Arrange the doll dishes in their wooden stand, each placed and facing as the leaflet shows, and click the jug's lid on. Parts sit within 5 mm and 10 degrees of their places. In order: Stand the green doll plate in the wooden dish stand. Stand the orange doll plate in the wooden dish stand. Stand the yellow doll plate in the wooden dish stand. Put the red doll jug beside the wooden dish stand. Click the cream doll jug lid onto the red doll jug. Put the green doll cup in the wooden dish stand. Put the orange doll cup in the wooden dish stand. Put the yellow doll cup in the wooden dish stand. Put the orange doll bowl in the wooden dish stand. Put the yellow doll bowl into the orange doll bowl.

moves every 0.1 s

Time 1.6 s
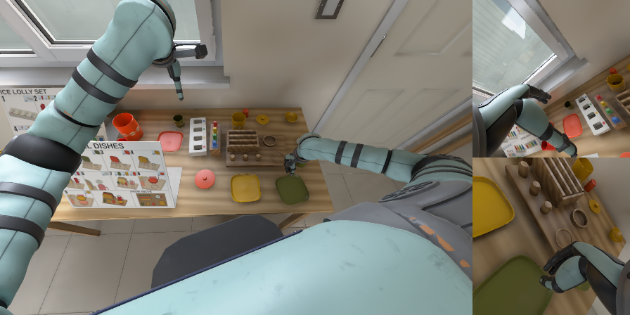C559 R561665329511589456477545586006t513531603i518547604m503550604e614582287 L462574351500600500532500405081t513510603i518411604m503411605e418564287

Ri500503501m500501501
Rm500502501
hold
hold
R499497498
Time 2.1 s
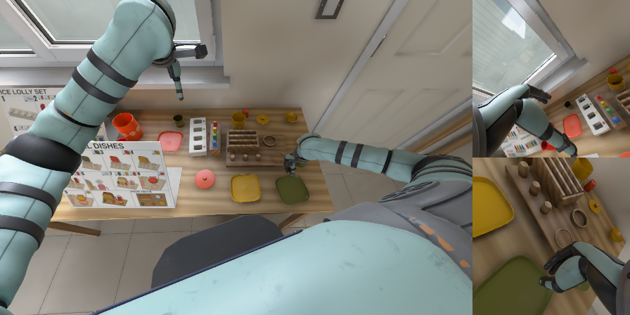C559 R561665329511589456477545586013t513526605i518552606m503552605e614582286 L462574351500600500532500405081t513510603i518411604m503411605e418564287

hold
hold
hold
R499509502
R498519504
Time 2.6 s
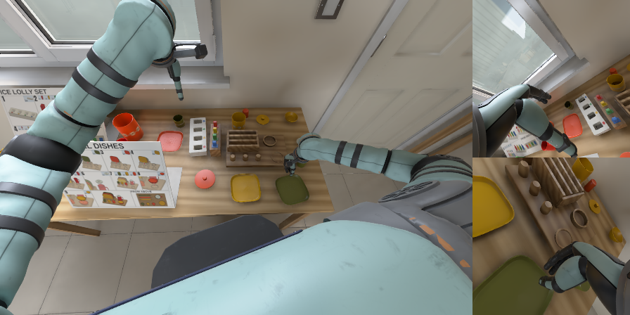C559 R561667330511589456477545586013t513526605i518552606m503552605e613583287 L462574351500600500532500405081t513510603i518411604m503411605e418564287

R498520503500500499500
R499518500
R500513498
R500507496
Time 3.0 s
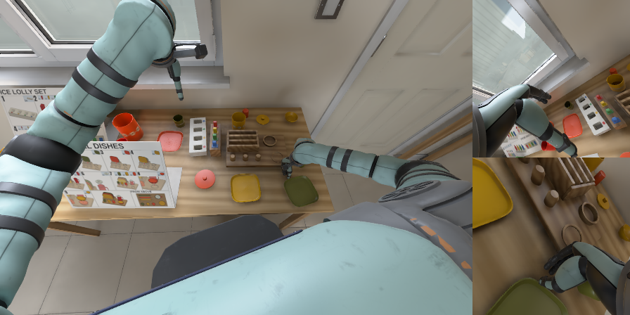C559 R561675330512589456478546586013t513526605i518552606m503552605e610589286 L462574351500600500532500405081t513510603i518411604m503411605e418564286

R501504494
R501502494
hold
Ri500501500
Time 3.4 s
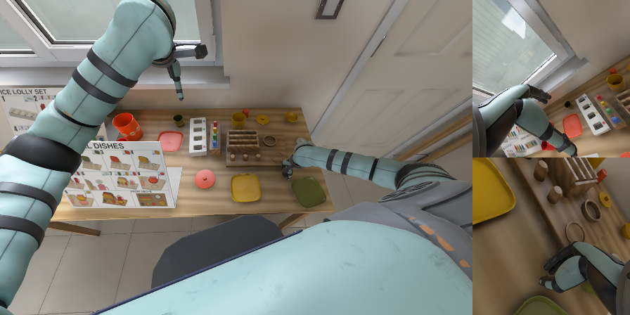C559 R561676329512589456478546586013t513526605i518551605m503552605e610589285 L462574351500600500532500405081t513510603i518411604m503411605e418564287

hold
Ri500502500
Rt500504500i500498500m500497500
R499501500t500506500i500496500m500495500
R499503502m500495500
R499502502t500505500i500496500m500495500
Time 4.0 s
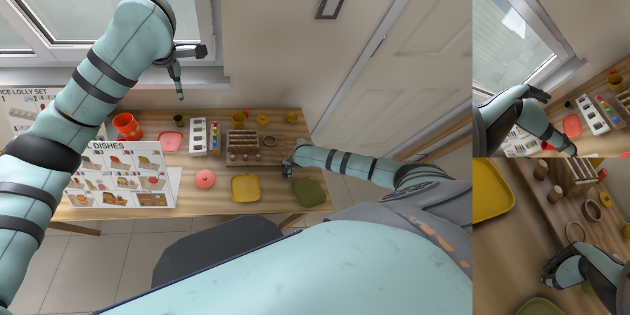C559 R561677330512589456478546586003t513531605i518546605m504547605e609590286 L462574351500600500532500405081t513510603i518411604m503411605e418564287

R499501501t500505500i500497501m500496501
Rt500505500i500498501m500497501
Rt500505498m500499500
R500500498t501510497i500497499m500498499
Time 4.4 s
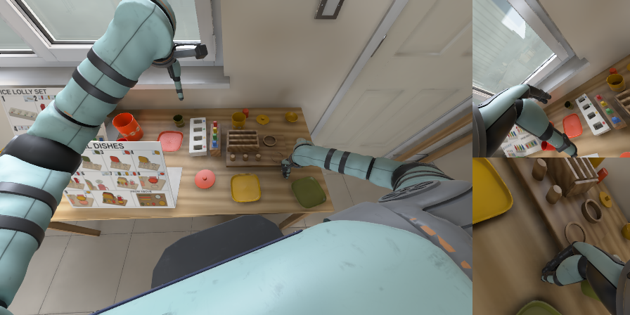C559 R561678330512589456478546586000t512534605i517542605m504542605e609590286 L462574351500600500532500405081t513510603i518411604m503411605e418564287

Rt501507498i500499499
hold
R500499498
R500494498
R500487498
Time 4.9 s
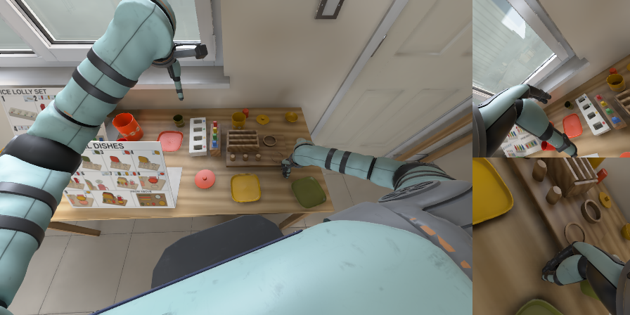C559 R561677330512589456478546586000t512536605i518543605m503542605e609590286 L462574351500600500532500405081t513510603i518411604m503411605e418564287

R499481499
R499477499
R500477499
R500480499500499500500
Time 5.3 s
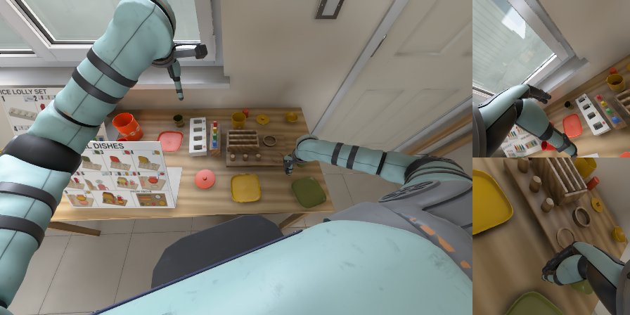C559 R561667330512589456477545586000t512536605i518544605m503542605e612584287 L462574351500600500532500405081t513510603i518411604m503411605e418564287

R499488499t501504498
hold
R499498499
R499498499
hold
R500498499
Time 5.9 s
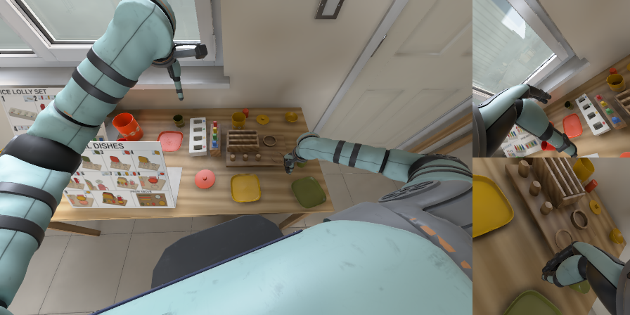C559 R561665330512589456477546586000t512536604i518543605m503542605e613583287 L462574351500600500532500405081t513510603i518411604m503411605e418564287

R502498499i500498500
R510498497t500501499i500501500m500502500
R519498494500498500500t500495500i500505500m500507500
R527498492500497500500t500491500i500508500m500510500
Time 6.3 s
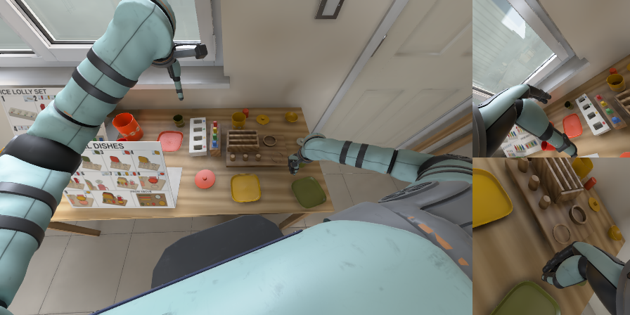C559 R565665329513589456476546586000t512534604i518545605m503544605e616580285 L462574351500600500532500405081t513510603i518411604m503411605e418564286

R531498492500497500500
R527498493500497500500
R519498495
R510498497500499500500
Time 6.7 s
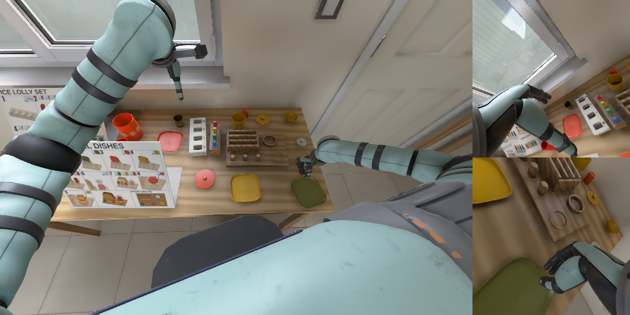C559 R577665327514589457472546585013t512527604i518552605m503552605e620574282 L462574351500600500532500405081t513510603i518411604m503411605e418564287

hold
hold
hold
R499509500
R499519501
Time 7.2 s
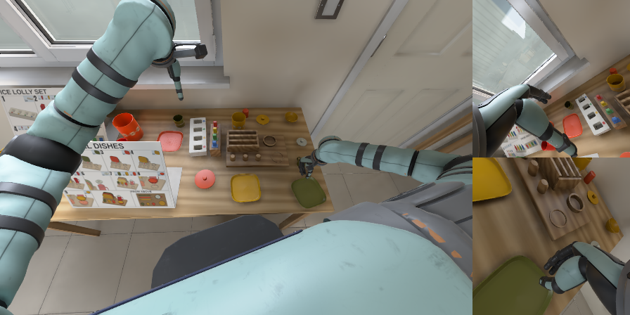C559 R578667327514589457472546584013t512527604i518552605m503552605e620575282 L462574351500600500532500405081t513510603i518411604m503411605e418564287

R499520501501499500500
R499517500
R500513498
R500508496
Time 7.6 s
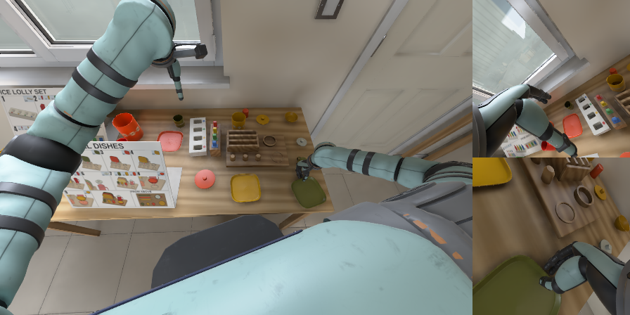C559 R578676327515589457471545584013t512527604i518552605m503552605e617581281 L462574351500600500532500405081t513510603i518411604m503411605e418564286

R501503495
R501501495t500502500i500497500m500498500
R500502497t500504500i500496500m500496500
R500502499i500496500
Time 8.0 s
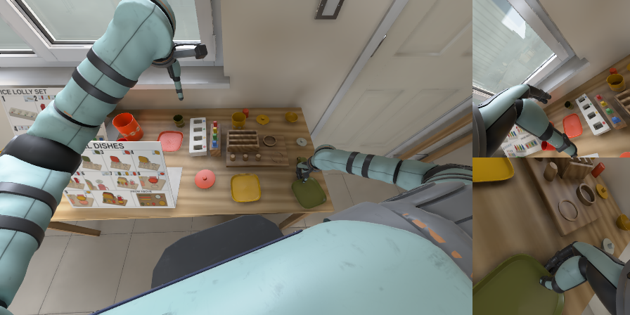C559 R578677326515589458471545585008t512528604i518548605m503549604e617582281 L462574351500600500532500405081t513510603i518411604m503411605e418564287

R499501501t500504501i500496501m500497501
R499501501t500503500i500497501m500497501
Rt500504500i500497500m500497501
Rt500502499i500501500
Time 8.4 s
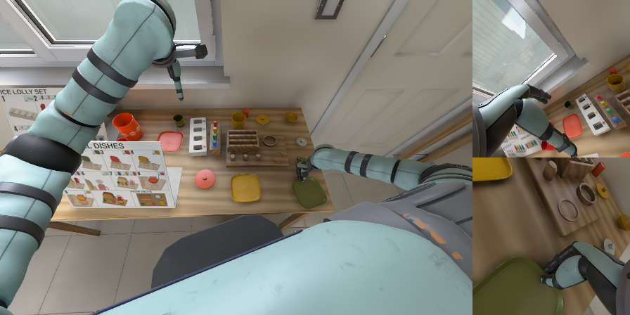C559 R578677327515589458471545585000t512530605i517542605m504544605e617583281 L462574351500600500532500405081t513510603i518411604m503411605e418564287

Rt502517493i499492496m500498498
Rt504530485i498483491m500494496
Rt506538476i498476485m501490493
R500498499t506536478
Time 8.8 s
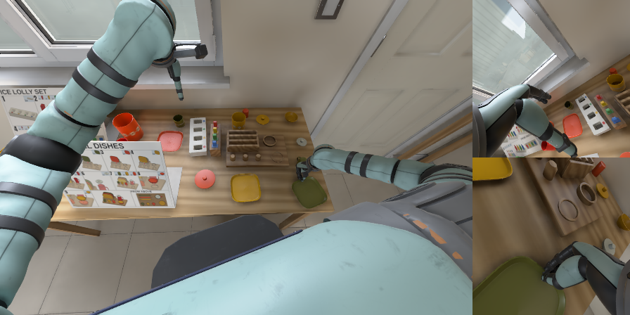C559 R578678327515589457471545584000t512534604i518541605m502543604e616583281 L462574351500600500532500405081t513510603i518411604m503411605e418564287

R500493499i497475485
R499487499i497475484
R499481499
R500477499
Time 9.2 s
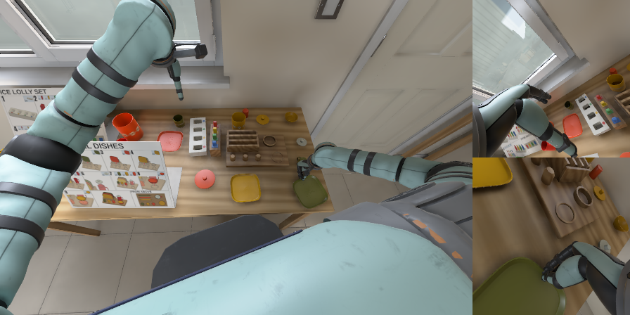C559 R578673327515589458471545585000t512534604i518541605m501543604e618579281 L462574351500600500532500405081t513510603i518411604m503411605e418564286

R500478498
R499480498
R499487499
hold
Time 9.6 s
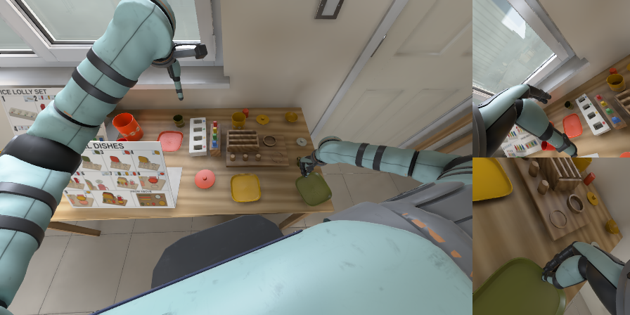C559 R578666327515589458471545585000t512534604i518541605m501543603e621574282 L462574351500600500532500405081t513510603i518411604m503411605e418564287

hold
R500498499
hold
hold
R497486502503502501500
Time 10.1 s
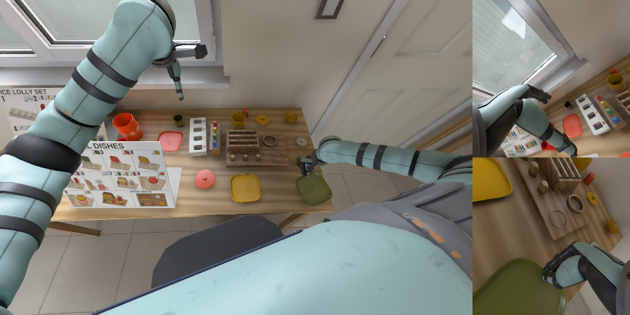C559 R578665327514590458471544585000t512534604i518541605m501543603e621573282 L462574351500600500532500405081t513510603i518411604m503411605e418564287

R494474507506504502500
R491471512511506503500
R488472517516509504500
R488474521518510505500
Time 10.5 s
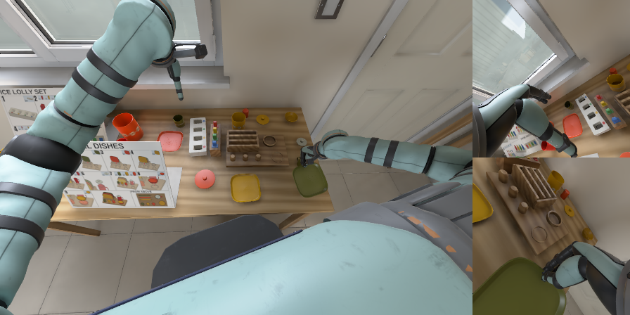C559 R573653334506597475480526594000t512534604i518541605m501543603e623568280 L462574351500600500532500405081t513510603i518411604m503411605e418564287

R490475525519510505500
R491476528520509504500
R493476531520509503500
R495476532520509503500
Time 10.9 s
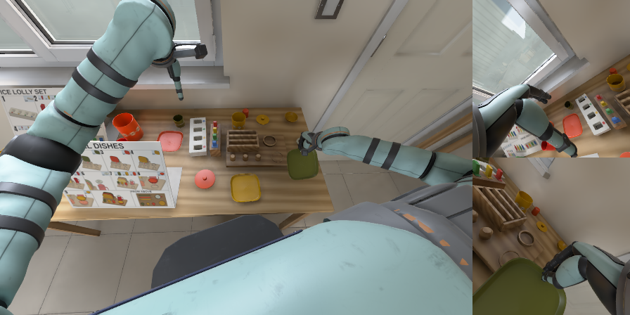C559 R570643349498600504493496600000t512534604i518541605m501543603e623572276 L462574351500600500532500405081t513510603i518411604m503411605e418564287

R496477530519508503500
R498482524515506502500
R499488517510504501500t505535478i497475483m503489493
R499493508506502500500
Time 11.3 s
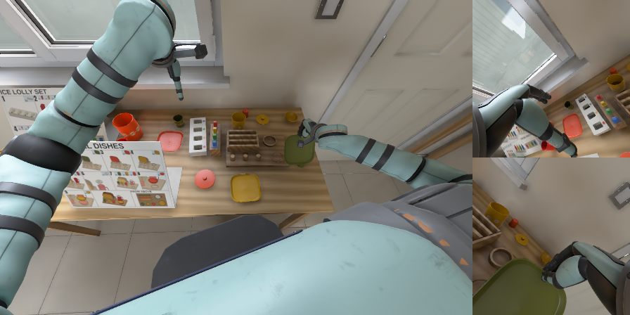C559 R569637359496598522501478598000t512534604i518541605m502543603e621580274 L462574351500600500532500405081t513510603i518411604m503411605e418564287

hold
R499498499
hold
hold
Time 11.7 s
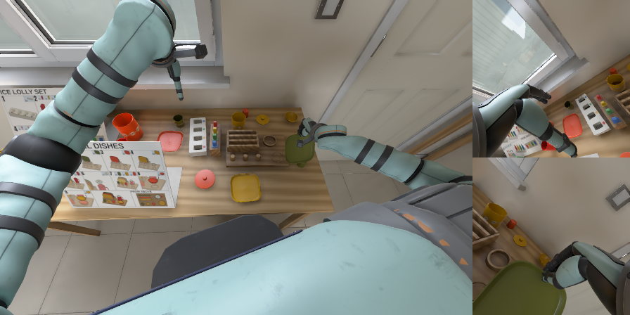C559 R569636359497597524501476597000t511534604i518540604m503543604e620581274 L462574351500600500532500405081t513510603i518411604m503411605e418564287

hold
B498499504
B491497515
B481495531
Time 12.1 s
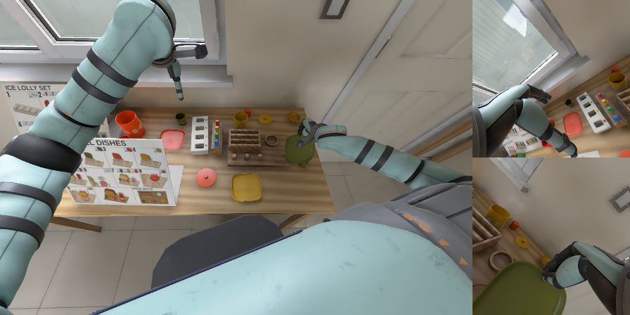C560 R570636359497597523501477597000t511534604i518540604m503543604e621581271 L462575350500600499532499405081t513510603i518411604m503411605e419564287

B472492546
B465489557
Rt507535478i498476484m501489494 B461488564
B460487566
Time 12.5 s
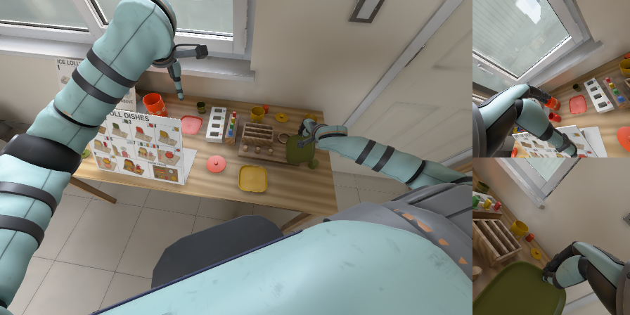C559 R570636359497597524501476597000t511534604i517540604m504543604e621581273 L462574350500600500532500405081t513510603i518411604m503411605e418564291

B461487565
B465489559
B471491549
B479494535
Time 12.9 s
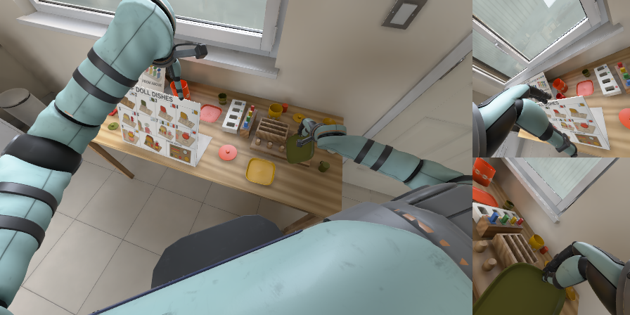C559 R569636360497597524501476597000t511534604i517540604m506544604e620581274 L462574351500600500532500405081t513510603i518411604m503411605e418564290

B488497519
hold
Rt508535478m499489494
hold
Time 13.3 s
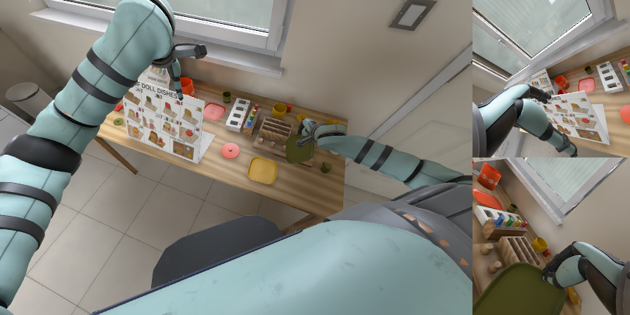C559 R569636360497597524501476597000t511534604i517540604m503544604e620581274 L462574351500600500532500405081t513510603i518411604m503411605e418564286

hold
Rm503488492
hold
hold
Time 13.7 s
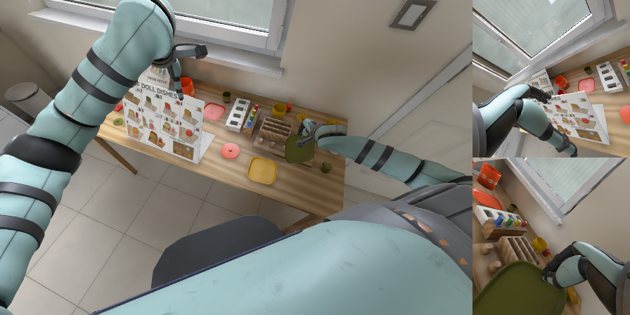C559 R569636359497597524501476597000t511533604i517540604m503543604e620581274 L462574351500600500532500405081t513510603i518411604m503411605e418564287

hold
hold
R496491507504504500500
R493484516508508500500
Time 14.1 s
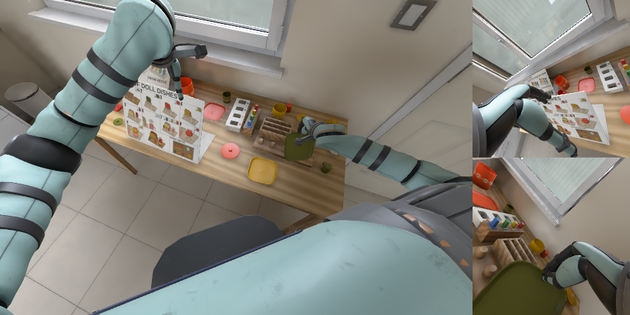C559 R568634362498596528505472596000t511533604i517540604m503543604e619583274 L462574351500600500532500405081t513510603i518411604m503411605e418564286

R489482524512512500500
R487483531515515500500
R489484535518515500500e465534514
R490485535521513500500e465528515
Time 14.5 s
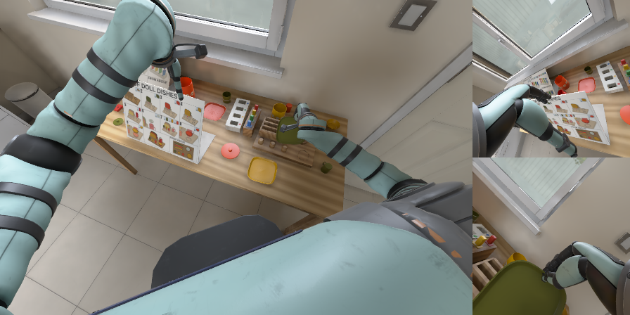C559 R565628375504589546522455586000t511533604i517540604m503543603e607597279 L462574351500600500532500405081t513510603i518411604m503411605e418564287

R490487535522512499500e462526516
R489490534521513497500e458523519
R487493532520513496500e455517522
R486497529519512495500e455512522
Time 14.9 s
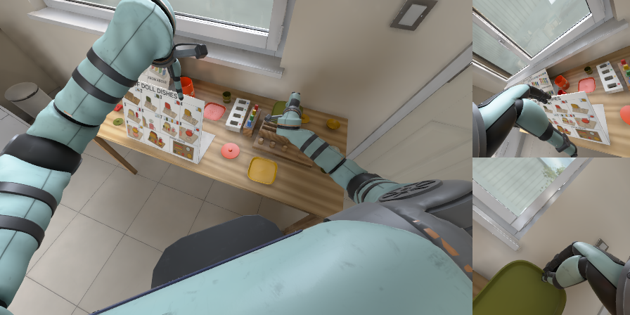C559 R560623393520568570536428560000t511533604i517540604m503543603e590606287 L462574351500600500532500405081t513510603i518411604m503411605e418564287

R488505520514508495500e464507518
R491511511509505497500
R495507504
R499501500
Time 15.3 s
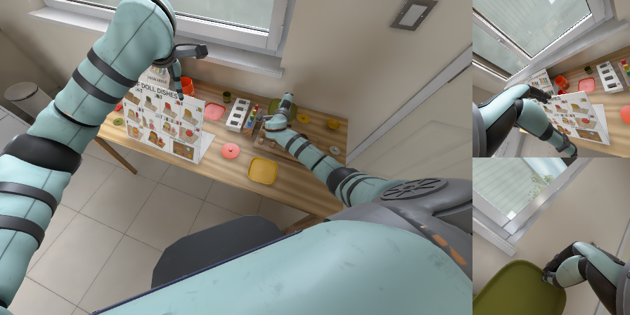C559 R558627398528559576536421549000t511533604i517540604m503543603e579608292 L462574350500600500532500405081t513510603i518411604m503411605e418564286

R500499499
hold
hold
hold
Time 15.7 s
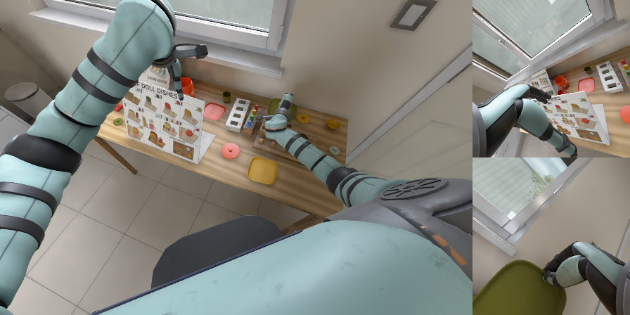C559 R558627398528559576536421549000t511533604i517540604m503543603e578608292 L462574350500600500532500405081t513510603i518411604m503411605e418564286

hold
R500500499499499499500
R501502499497499500500
R501504499
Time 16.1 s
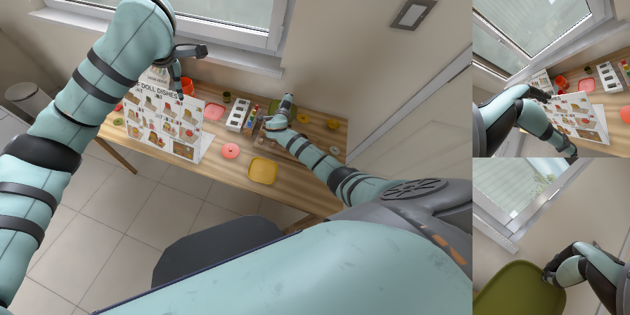C559 R558628399527561574536422551000t511533604i517540604m503543603e579608292 L462574350500600500532500405081t513510603i518411604m503411605e418564286

R500506498
R499509498
R499511498
R499512498t509536477m501489494
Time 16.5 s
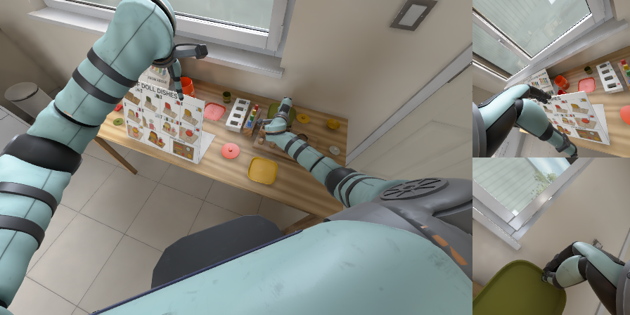C559 R558634398527561574536422551000t512533604i517540604m503543603e578609292 L462574350500600500532500405081t513510603i518411604m503411605e418564286

R499513498
R499513498
R500512498m499491494
R500510498
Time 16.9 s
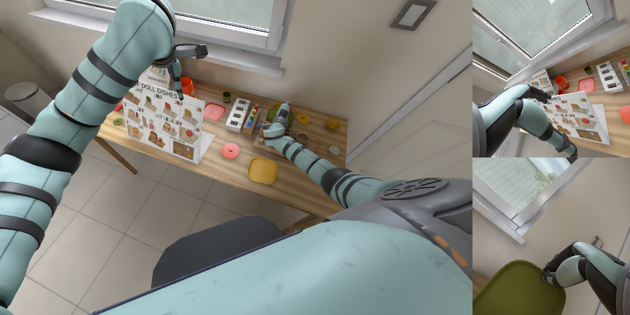C559 R558640398527561574536422551000t513533604i517540604m506543603e575609292 L462574350500600500532500405081t513510603i518411604m503411605e418564286

R499507499
R499503499
hold
hold
Rt506528485i498481489m498492496
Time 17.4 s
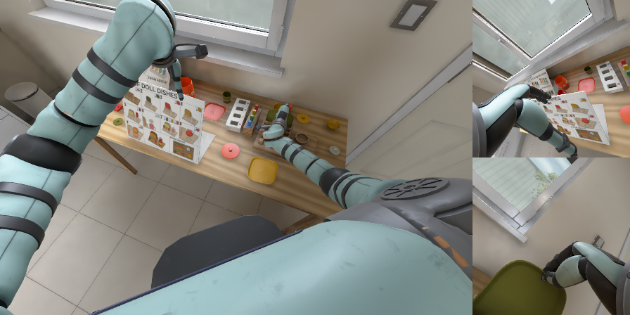C559 R558642398527561574536422551000t513533604i517540604m506543603e574610292 L462574350500600500532500405081t513510603i518411604m503411605e418564286

Rt502510496i499493497m499498499
Rt500499500i500501500m501500500
Rt500499500i500501500m502501500
Rt500499500i501502500m501502500
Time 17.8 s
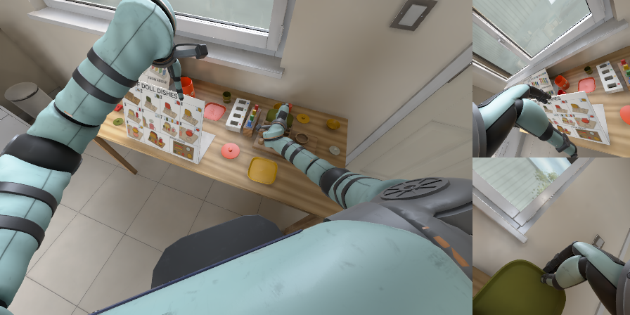C559 R558642398527561574536422551000t512531604i517542605m506544604e574609292 L462574350500600500532500405081t513510603i518411604m503411605e418564286

Rt501499500i500502500m501503500
Rt501495500i500507500m500506500
Ri500509500m499505501
Rt500497500m498504501
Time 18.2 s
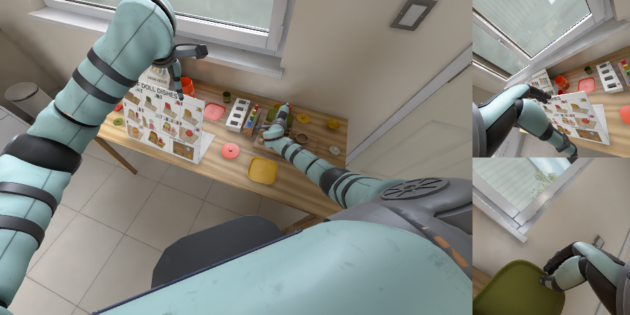C559 R558642398527561574536422551009t513527604i517548605m506549604e574609292 L462574350500600500532500405081t513510603i518411604m503411605e418564286

hold
R499498498m498502501
R498494494
R497489489
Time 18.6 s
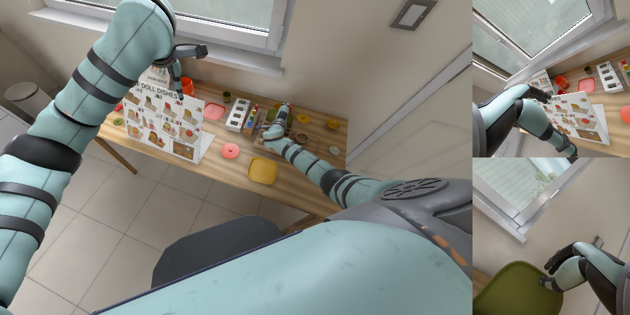C559 R557641396527562574536422552013t513526604i517552605m504552605e575610291 L462574350500600500532500405081t513510603i518411604m503411605e418564286

R496484488e510501494
R496478490e510499495
R497471493
R500464496499499500500
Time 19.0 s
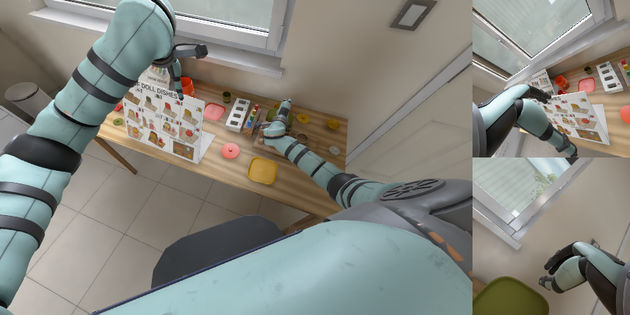C559 R556630393527562574536423552013t513526604i517552605m504552605e579610288 L462574351500600500532500405081t513510603i518411604m503411605e418564287

R505457496496498501500
R510455494492497503500e522491499
R517470490488496505500e527488497
R523488488484494506500
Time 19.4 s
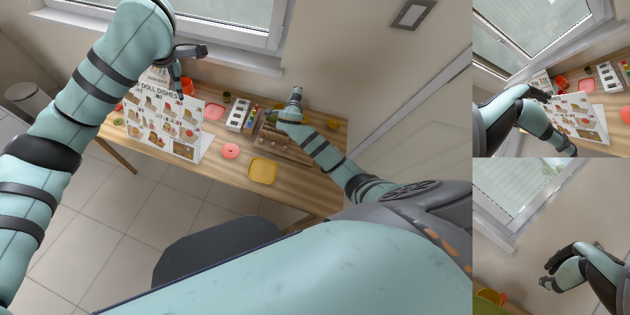C559 R562617390519574565537434565013t513526604i517552605m504552606e589607287 L462574351500600500532500405081t513510603i518411604m503411605e418564287

R527503485480492506500
R531514482478491506500
R534517479476490504500
R536517476476490501500e541464491
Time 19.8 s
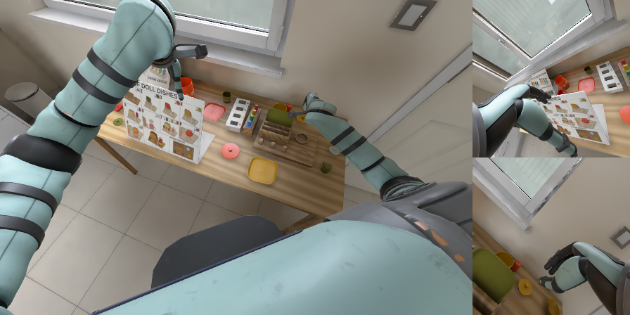C559 R574623382506591542531458586013t513526604i517552605m504552606e605598281 L462574351500600500532500405081t513510603i518411604m503411605e418564287

R536515475477489498500
R534512477479489497500
R526508481484492497500
R518505486490495497500
